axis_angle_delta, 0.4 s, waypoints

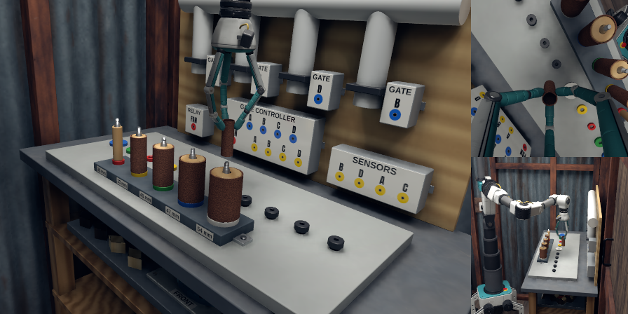R 498 -430 1011, 1 -1 -100, -5 100 -1, 21, tips 0 -17 199, 15 9 199, -13 8 199. Base. Camera -221 -640 1196, 91 24 -32, 28 -96 7

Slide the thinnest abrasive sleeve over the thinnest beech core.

position: -2.2 15.2 4.8; rotation: 0.62 0.78 0.09 0.4; gripper: 0.6; thumb: 0.0 1.1 -0.3; index: -1.4 -0.8 -0.5; middle: 1.3 -0.9 -0.5
base: 0.0 0.0 0.0
